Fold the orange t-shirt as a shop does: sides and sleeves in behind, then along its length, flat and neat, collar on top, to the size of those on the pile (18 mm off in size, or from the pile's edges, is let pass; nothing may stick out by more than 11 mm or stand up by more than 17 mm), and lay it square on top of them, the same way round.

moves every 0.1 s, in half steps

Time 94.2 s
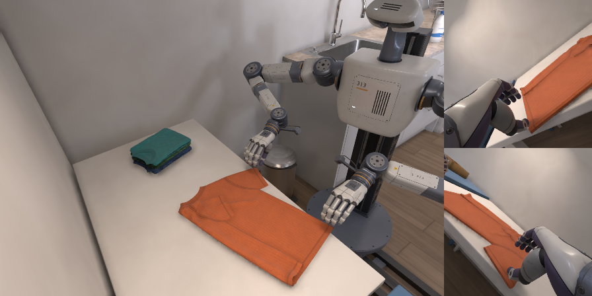C536 R522678468464583457449444435049t515515624i521578626m504579625r487580622l473581609e531632584 L571678396457582462563557552047t515484625i521422625m504422626r487422622l472419609e682660387

R508540498488508507500i500501500e497530484 L500542506494484508500t500501500i500499500m500499500r500499500l500499500
R508538498490506506500e499532484 L500540506494486508500
R506532498492506506500 L500536502496486508500t500501500i500499500r500499500l500499500
R504530500494506504500 L498532502496488506500
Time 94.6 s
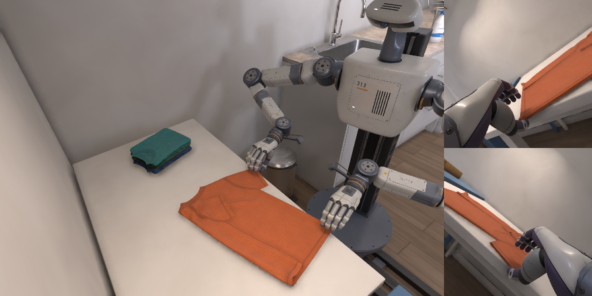C536 R523685467459578453449438441049t515515624i521579626m504579625r487580622l473581609e531638581 L571685396456578455554563556049t515485625i521421625m504421626r487421622l472419609e680667392

R502524500494506504500 L500524500496492504500
R500514500 L500514502498496502500
hold
R500500500
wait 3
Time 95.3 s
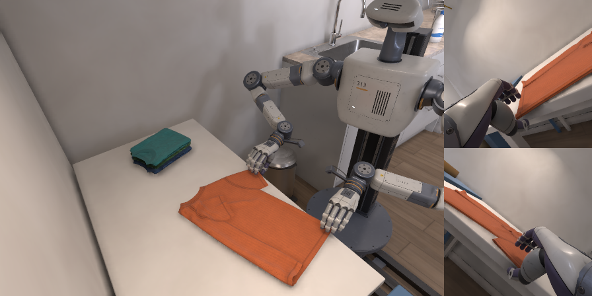C536 R523688467457577453448436444049t515515624i521579626m504579625r487580622l473581609e531641579 L571688397457577453552564557049t515485625i521421625m504421626r487421622l472418609e679670394

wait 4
L500502500
R500504500 L500506500e498496498
R500510500 L500510500
R500512500 L500512498
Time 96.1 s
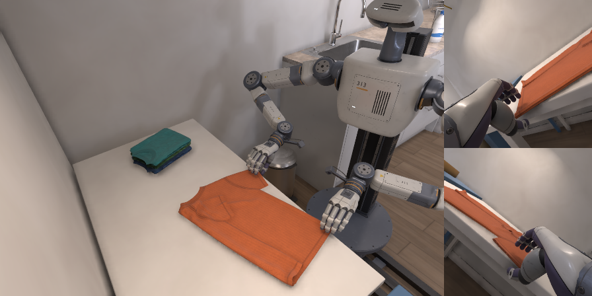C536 R523689467456576453448436444049t515515624i521579626m504579625r487580622l473581609e531641579 L571689397457577453552564557049t515485625i521421625m504421626r487421622l472418609e679670394

R500512500 L500514500
R500512500 L500512500
R500514500 L500512500
R500512500 L500512500
